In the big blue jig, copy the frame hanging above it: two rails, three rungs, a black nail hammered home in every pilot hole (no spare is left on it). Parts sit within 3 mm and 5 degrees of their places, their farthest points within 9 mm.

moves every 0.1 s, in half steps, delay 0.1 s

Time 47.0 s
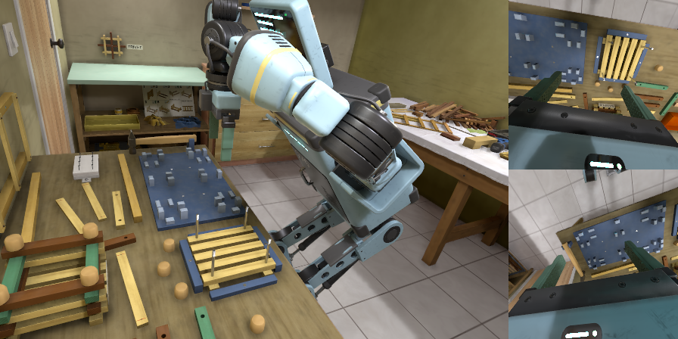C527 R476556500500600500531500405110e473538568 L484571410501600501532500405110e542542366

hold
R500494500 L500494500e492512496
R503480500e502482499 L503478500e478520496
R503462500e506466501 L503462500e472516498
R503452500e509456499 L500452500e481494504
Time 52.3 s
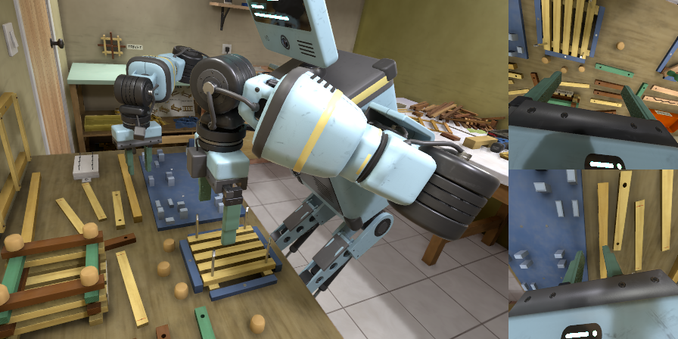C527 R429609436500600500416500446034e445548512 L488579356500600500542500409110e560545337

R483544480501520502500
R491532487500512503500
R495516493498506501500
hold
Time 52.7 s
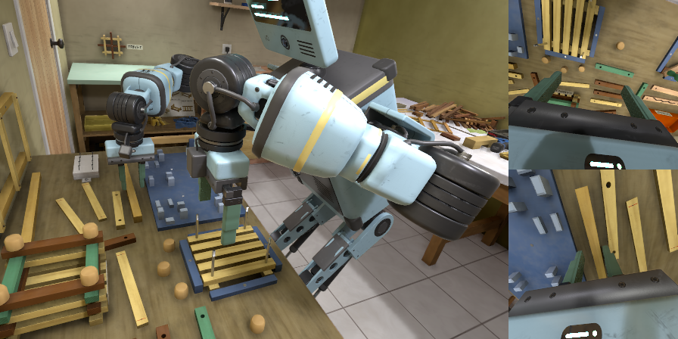C527 R427616433499600500410499456034e446552508 L488579356500600500542500409110e560545337

hold
R500498500500500500500
hold
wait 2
R495510511
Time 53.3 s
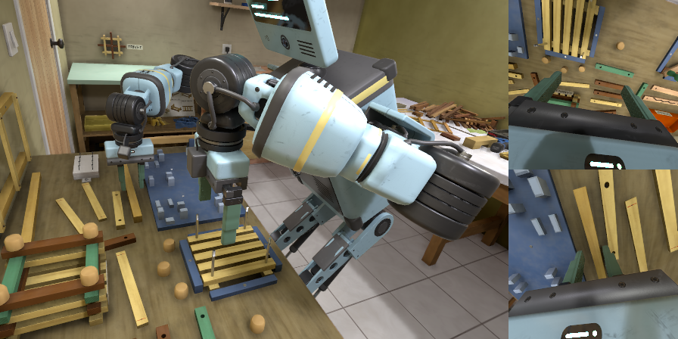C527 R427616433500600500410500456034e446552508 L488579356500600500542500409110e560545337

R491520519
R490530520
R492534516
R497534510500498500500
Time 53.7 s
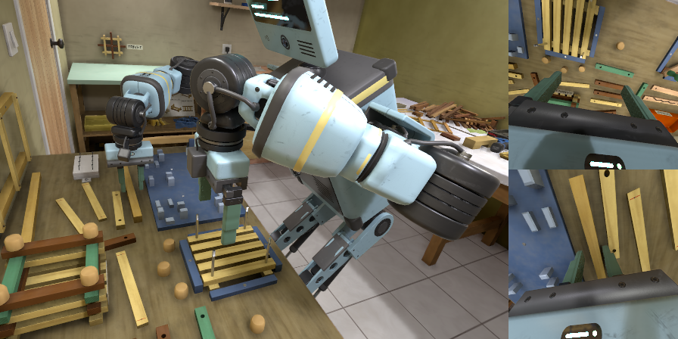C527 R425621436500600500410499456034e444555511 L488579356500600500542500409110e560545337

R500528503
R500516500
hold
hold
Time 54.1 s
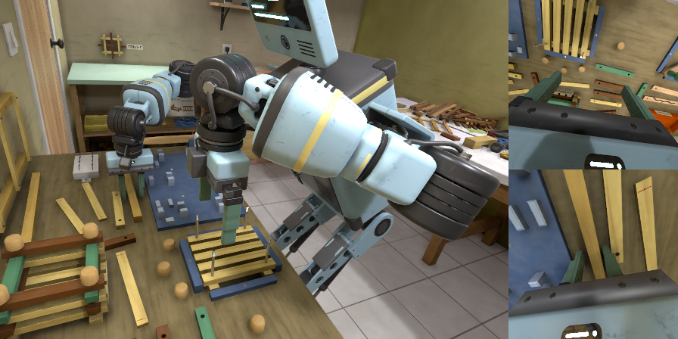C527 R425626437500600500411499455034e444557511 L488579356500600500542500409110e560545337

hold
R500500500500500500466
hold
hold
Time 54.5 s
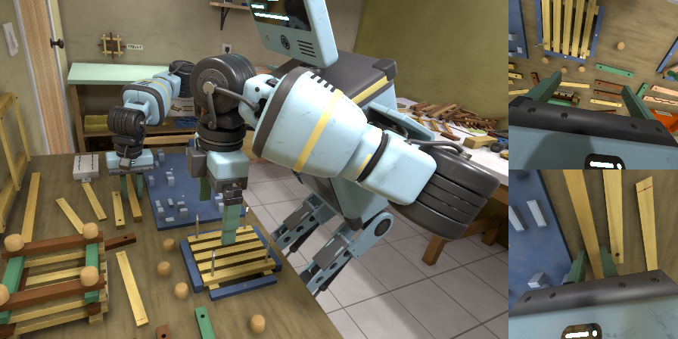C527 R425626437499600500411499455019e444557511 L488579356500600500542500409110e560545337

hold
R500492500
R500478500
R502458499
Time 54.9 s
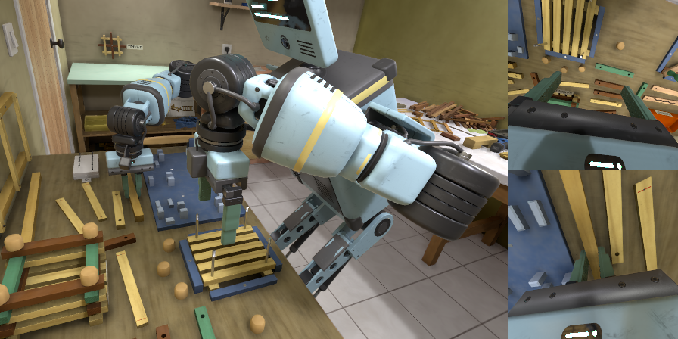C527 R425624437500600499411499455019e444556511 L488579356500600500542500409110e560545337

R506438501
R523434508e503456515
R553446519500502500500
R577464526
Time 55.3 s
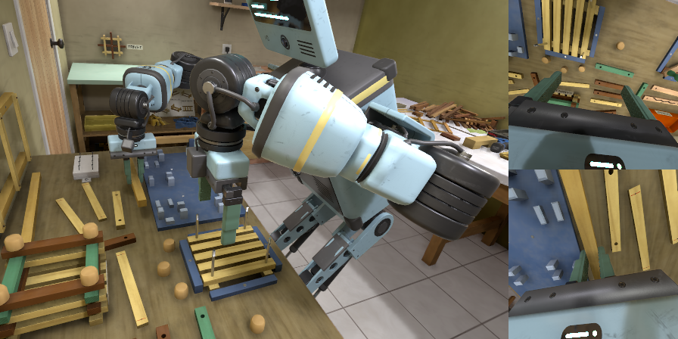C527 R430612439499600499410499456019e444548515 L488579356500600500542500409110e560545337

R591482531502502499500
R595492530502502499500
R597498529502502499500e502480523
R598500531502502499500e504476517
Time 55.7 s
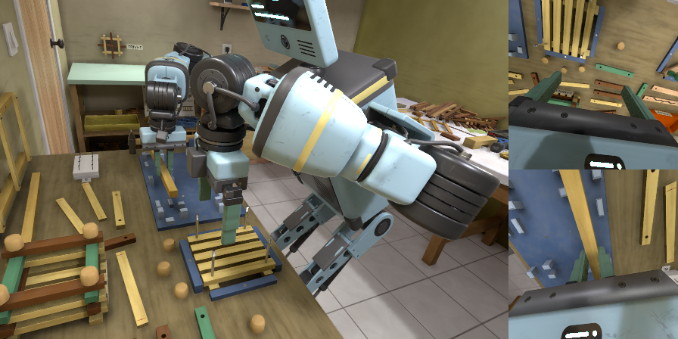C527 R450609445499600499410499457019e444543522 L488579356500600500542500409110e560545337

R597500532500502500500
R597500532500502500500
R595504530502504499500
R590510526
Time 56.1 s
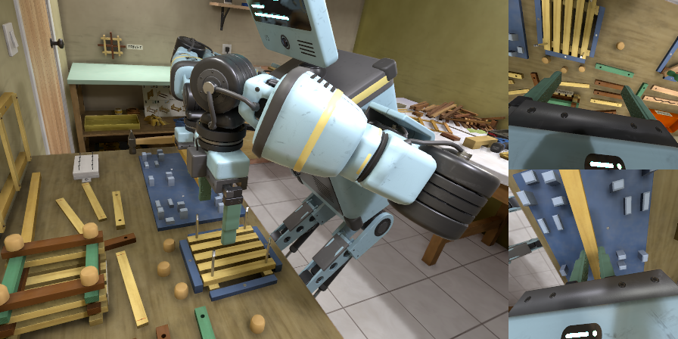C527 R471609452499600500409499459019e445539524 L488579356500600500542500409110e560545337

R575518522e504492485
R554522518500500500500
R534524510
R516518506
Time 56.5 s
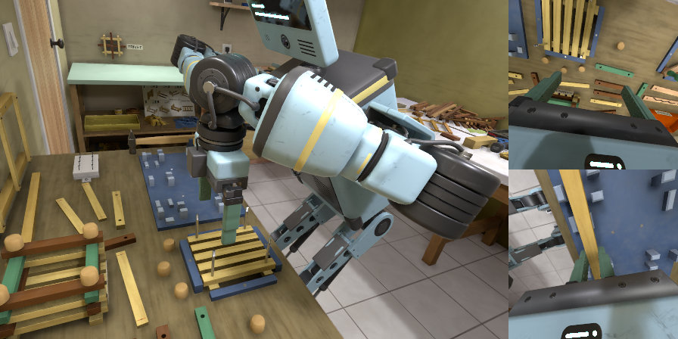C527 R484614456499600500409499460019e446539520 L488579356500600500542500409110e560545337

R507508503
hold
hold
hold
hold
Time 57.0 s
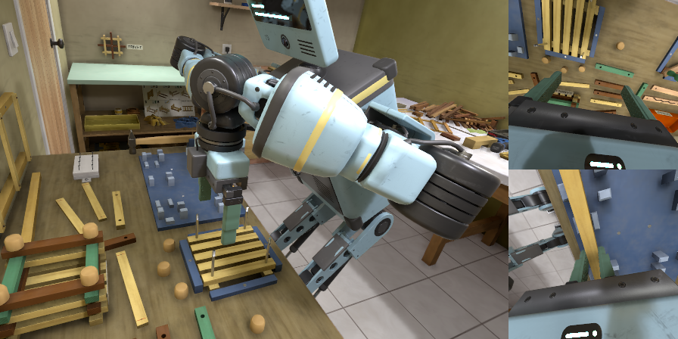C527 R484615456500600500409499460019e446539520 L488579356500600500542500409110e560545337

R497504502
R496508505
R497514507
R500516503
R504516502503500500500
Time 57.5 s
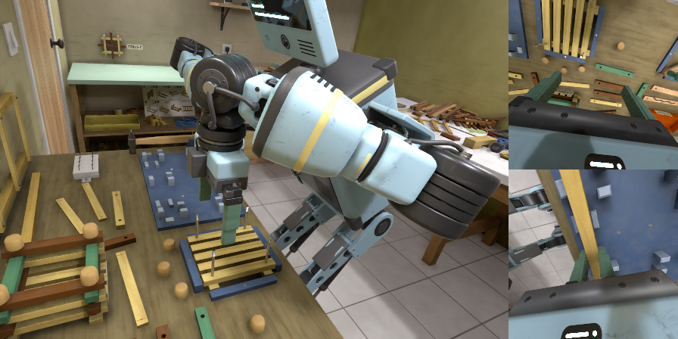C527 R484617457500600500409499460019e445541521 L488579356500600500542500409110e560545337

R507514503504500502500
R504514502504500502500
R503516500506500501500
R505514497506500501500
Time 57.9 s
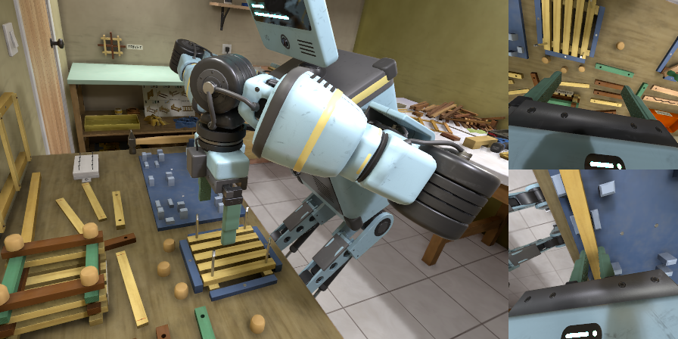C527 R485620457498600502408499460019e445542518 L488579356500600500542500409110e560545337

R507508493
R505506494499500498500
R503506498496500498500
R503508500496500498500
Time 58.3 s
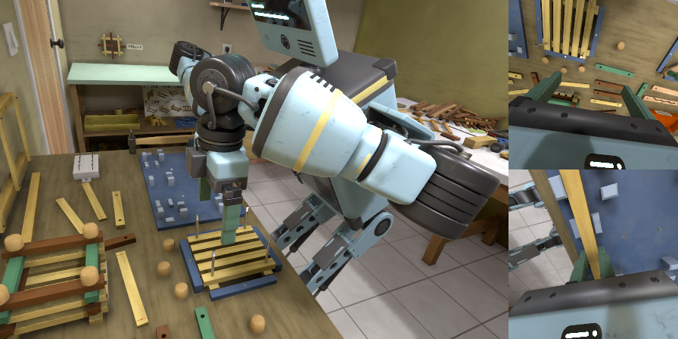C527 R485622457499600502408500460019e445543517 L488579356500600500542500409110e560545337

R501508502496500498500
hold
hold
hold
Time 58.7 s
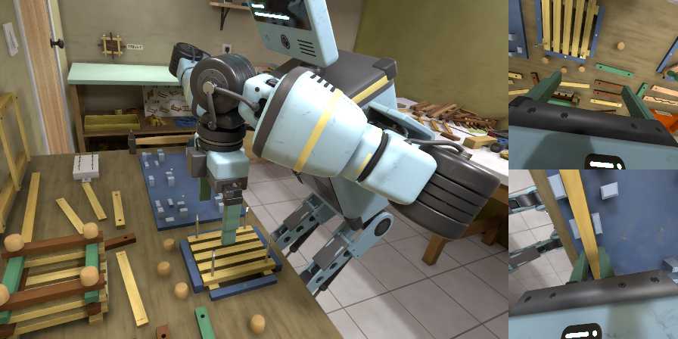C527 R485623457500600500408500460019e445544518 L488579356500600500542500409110e560545337

R500500500
hold
hold
hold
R500500500500500500519
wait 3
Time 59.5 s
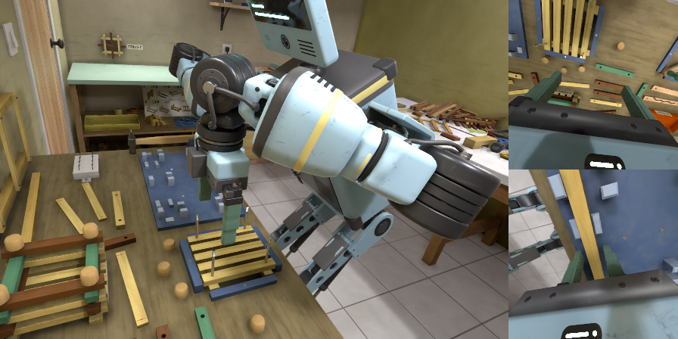C527 R485623457500600500408500460038e445544518 L488579356500600500542500409110e560545337

R500494500
R500482500
R492466503
R471450508500504503500
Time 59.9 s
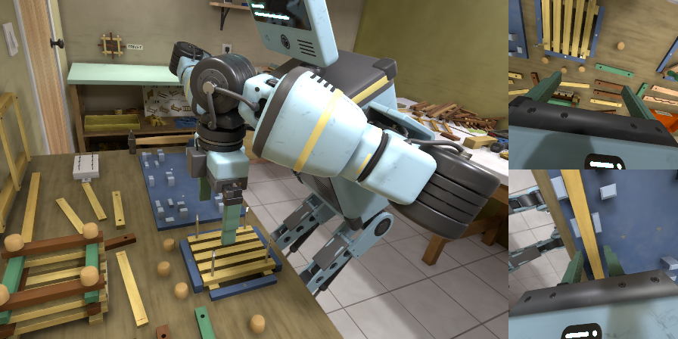C527 R484619457500600500408499460038e445542520 L488579356500600500542500409110e560545337

R443448514498506504500
R415468519497508507500
R397488522497510510500e498500563
R391496524497512510500e500502562
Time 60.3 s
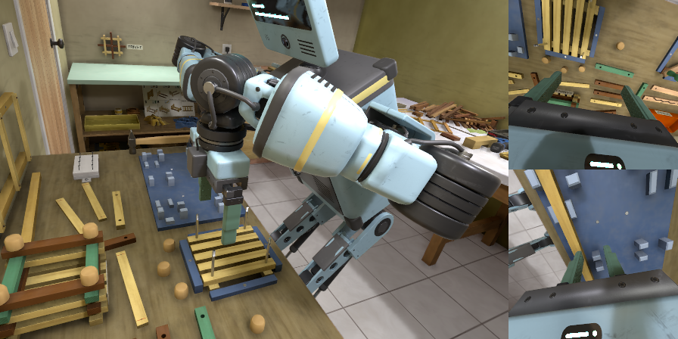C527 R468612460495600498406494465038e445540532 L488579356500600500542500409110e560545337

R391498524497512510500e501504556
R390498525497512510500e502508548
R390498525497512510500e502510538
R390496525497510510500e503508535
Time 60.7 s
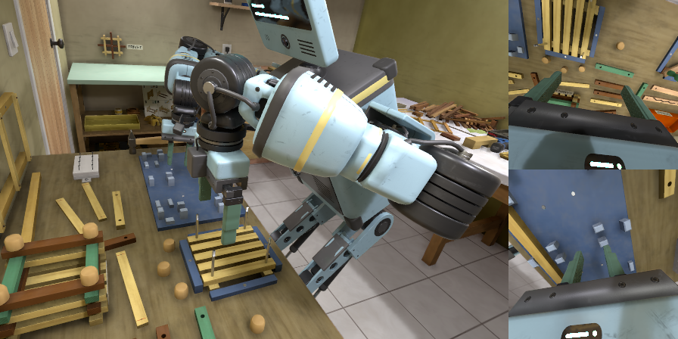C527 R444611466488599496404487474038e445542543 L488579356500600500542500409110e560545337

R391496524498510511500
R391496524498512511500
R391498524500512510500
R390498525500512510500
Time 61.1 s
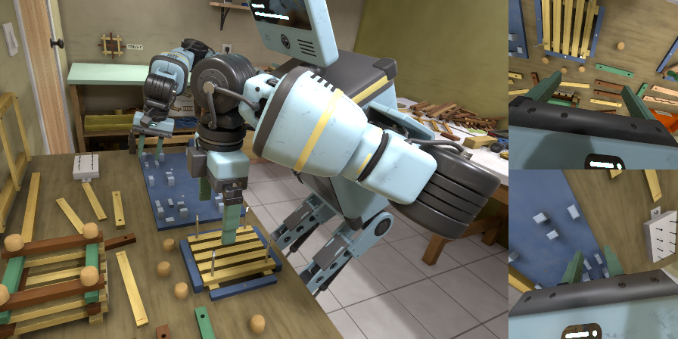C527 R420610471480598496404480482038e445544548 L488579356500600500542500409110e560545337

R391498526498512511500
R390496525498510511500e499506498
R396496523499510508500e497506490
R406496520499510508500e496506483
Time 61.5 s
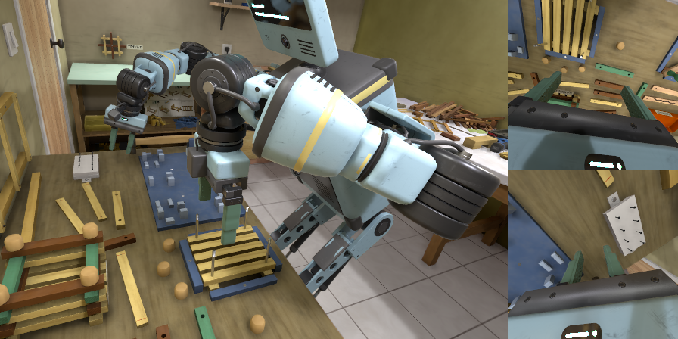C527 R397610476474596497404474490038e444546547 L488579356500600500542500409110e560545337

R424498515499508508500
R445498510500506507500
R466498507
R485498503500502503500
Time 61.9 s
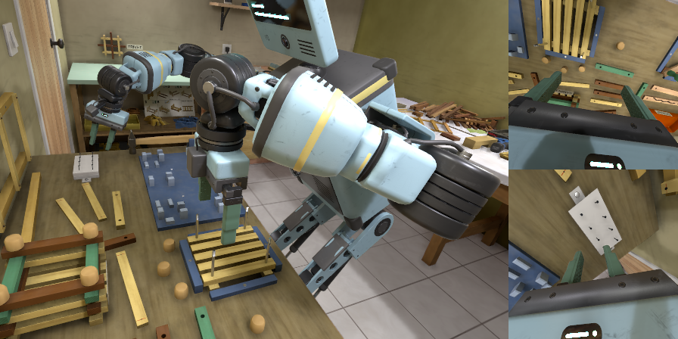C527 R384609479470595498405470495038e444547544 L488579356500600500542500409110e560545337

R496500501
R500500500
hold
B501500502
B503500512
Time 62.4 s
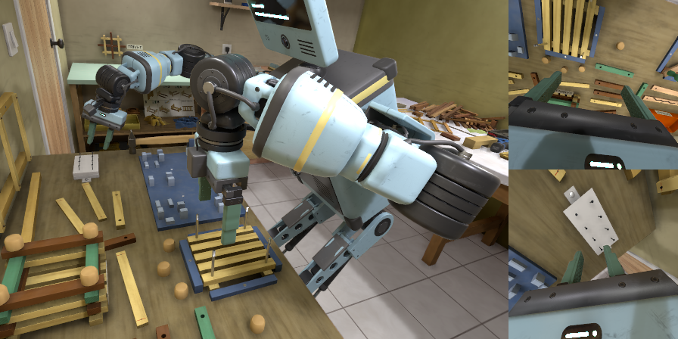C527 R384609479469595498405469495038e443547543 L488579356500600500542500409110e560545337

B506499527
B510498543
B514498556
B516498565
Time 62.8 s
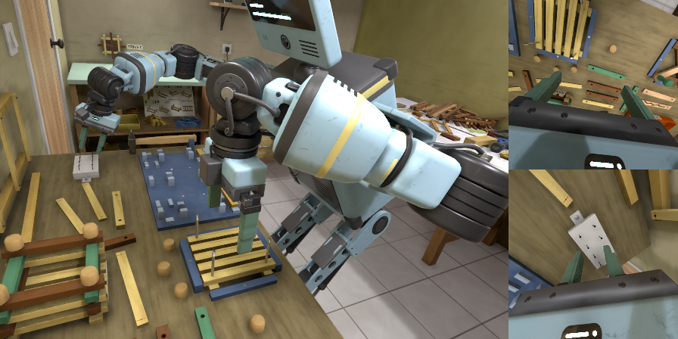C527 R382609461469595495406469486038e433547527 L498579348500600500550500413110e573545336

B517498569
B517498571
B516498568
B515498561
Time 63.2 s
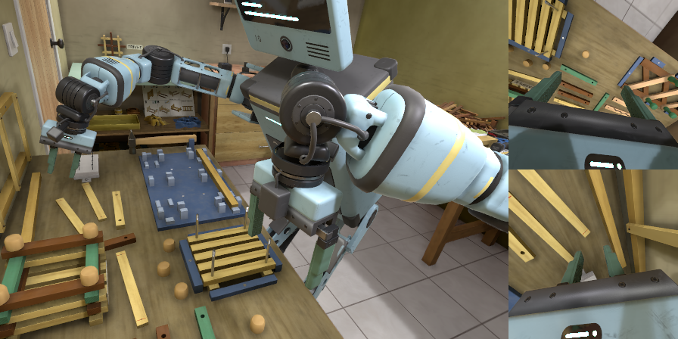C527 R383609420471595489411469467038e420547496 L520579334500600500567500426110e597545338

B512499549
B509499536
B505499520
hold
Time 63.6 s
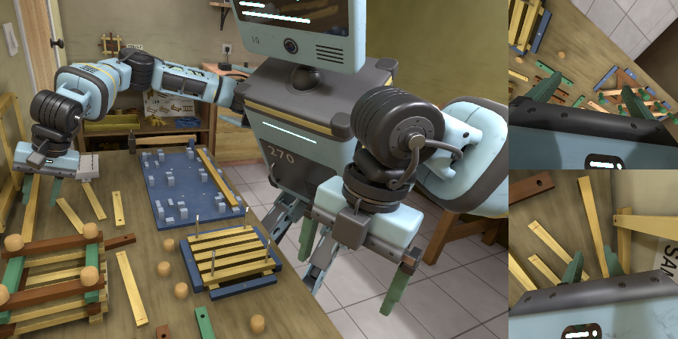C527 R389609393473595485416469455038e416547477 L536579327500600500576500435110e609545340

hold
hold
hold
hold
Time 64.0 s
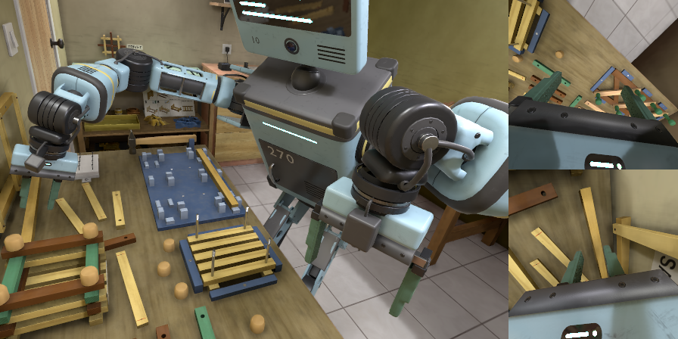C527 R389609393473595485416469455038e416547478 L536579327500600500577500436110e609545340

hold
hold
R495506496
R490514493
R486526490
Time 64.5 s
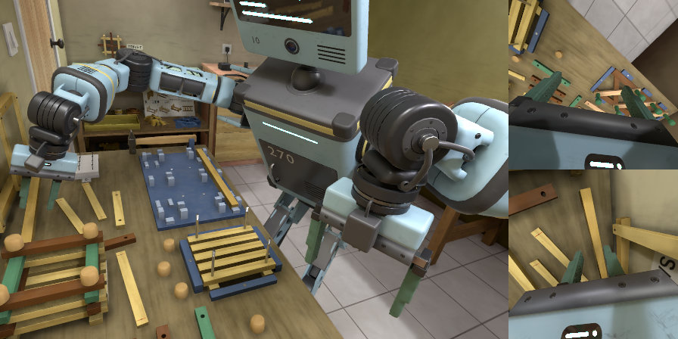C527 R388610393473595485416469455038e416548477 L536579327500600500577500436110e609545340

R487532489
R493528493
R495520496
R498510501500502500500
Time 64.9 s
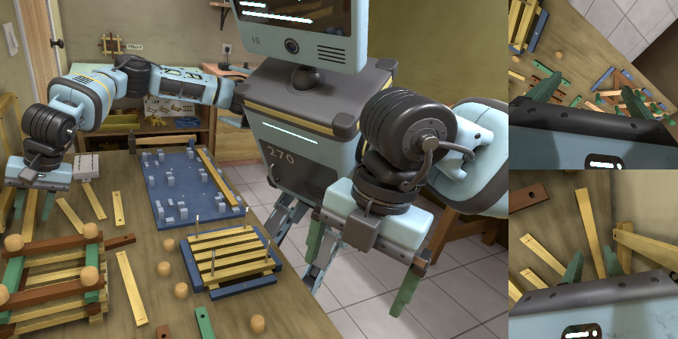C527 R386616391473595485416469455038e416552474 L536579327500600500577500436110e609545340

hold
R500500500
hold
hold
hold
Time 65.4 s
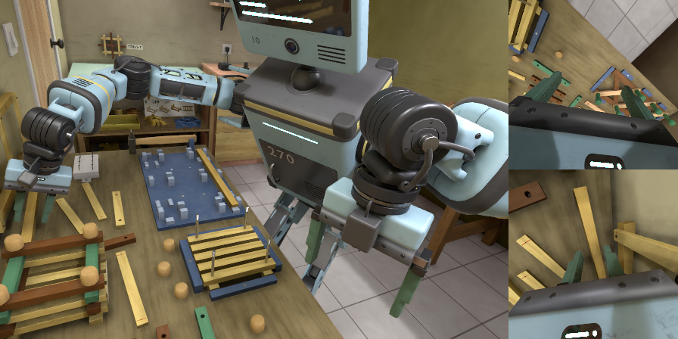C527 R386617391473595485416469456038e416552474 L536579327500600500577500436110e609545340

R492506506
R484514512
R479524512
R481530508
R488530504
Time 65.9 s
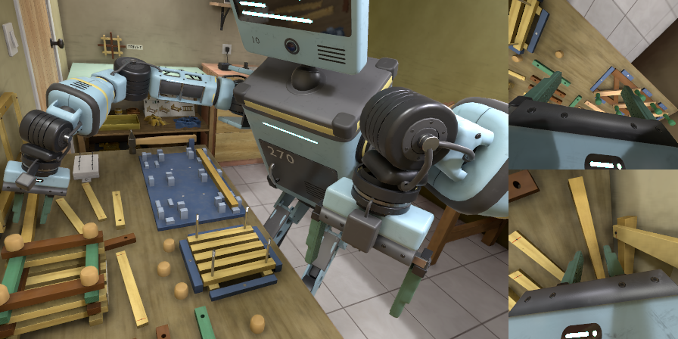C527 R383620393473595485416469456038e415554475 L536579327500600500577500436110e609545340

R496524501
R499512498
hold
hold
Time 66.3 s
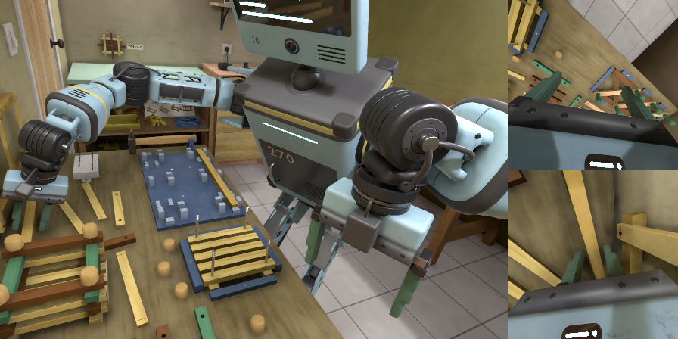C527 R381624393473595485416469456038e415556475 L536579327500600500577500436110e609545340

R500506500
R501512502
hold
hold
